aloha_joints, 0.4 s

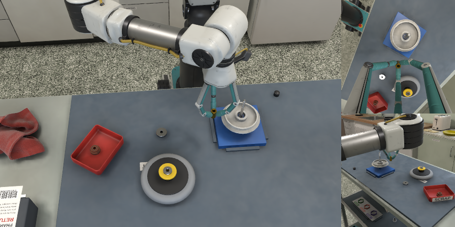R joints 103 27 -85 80 -85 99 -125, 586 -49 133, 0 0 -100, 100 -2 0, 10, tips 0 -11 199, 10 6 199, -11 7 199. Torso joints 278. Camera 1155 -205 928, -58 4 -81, 9 100 -2
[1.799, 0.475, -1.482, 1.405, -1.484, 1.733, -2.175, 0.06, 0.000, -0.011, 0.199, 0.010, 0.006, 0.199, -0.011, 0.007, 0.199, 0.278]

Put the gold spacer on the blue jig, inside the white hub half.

[1.877, 0.296, -1.456, 1.298, -1.426, 1.789, -2.088, 0.00, 0.000, -0.002, 0.196, -0.001, 0.001, 0.195, 0.002, -0.001, 0.194, 0.279]
